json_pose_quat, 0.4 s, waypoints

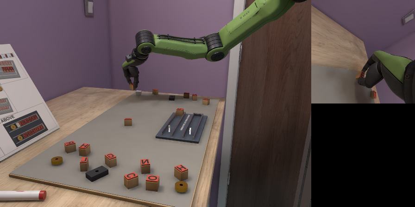R 440 -607 82, -21 -16 -96, 22 -97 11, 8, tips 15 30 124, 15 63 125, 7 44 64, -10 42 57. Base. Camera 871 387 320, -46 -84 -29, -88 48 0
{"arm": {"position": [0.440, -0.607, 0.082], "rotation": [0.067, 0.986, 0.104, -0.114], "gripper": 0.008, "thumb": [0.015, 0.030, 0.124], "index": [0.015, 0.063, 0.125], "middle": [0.007, 0.044, 0.064], "ring": [-0.010, 0.042, 0.057]}, "base": [0.000, 0.000, 0.000]}

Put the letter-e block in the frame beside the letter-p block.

{"arm": {"position": [0.446, -0.574, 0.088], "rotation": [0.134, 0.955, 0.245, -0.100], "gripper": 0.000, "thumb": [0.017, 0.050, 0.118], "index": [0.018, 0.044, 0.118], "ring": [-0.010, 0.042, 0.056]}}
